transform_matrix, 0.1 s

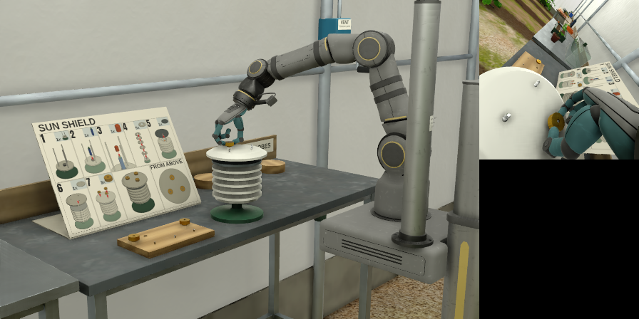R 468 204 1024, 0 0 -100, 34 94 0, 11, tips 14 22 90, 15 54 91, 6 36 59. Base. Camera -687 1350 1355, 68 -70 -22, -72 -70 0
matrix: -0.940 0.341 0.002 0.468 0.341 0.940 0.002 0.204 -0.001 0.003 -1.000 1.024; gripper: 0.011; thumb: 0.014 0.022 0.090; index: 0.015 0.054 0.091; middle: 0.006 0.036 0.059
base: 0.000 0.000 0.000

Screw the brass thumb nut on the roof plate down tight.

matrix: -0.940 0.342 0.000 0.468 0.342 0.940 0.002 0.204 0.000 0.002 -1.000 1.024; gripper: 0.000; thumb: 0.015 0.037 0.084; index: 0.017 0.038 0.083; middle: 0.006 0.036 0.056
